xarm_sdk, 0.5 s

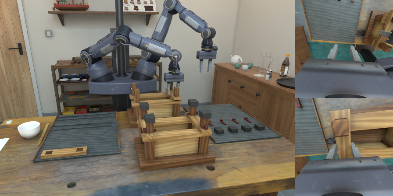R 340 289 161, 0 -1 -100, 0 -100 1, 43. L 296 504 281, 0 0 -100, 0 -100 0, 40. Base. Camera 1521 -78 562, -93 16 -34, 17 98 0
right.set_servo_cartesian([340.3, 288.6, 161.3, 179.6, 0.2, 0.0])
right.set_gripper_position(334)
left.set_servo_cartesian([296.4, 504.1, 281.5, 179.9, -0.3, 0.2])
left.set_gripper_position(309)
base.move(0.0, 0.0, 0.0)

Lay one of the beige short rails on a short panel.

right.set_servo_cartesian([340.0, 288.8, 151.8, 179.6, 0.2, 0.1])
right.set_gripper_position(256)
left.set_servo_cartesian([296.3, 504.0, 281.6, 180.0, -0.2, 0.2])
base.move(-0.1, 0.1, 0.0)
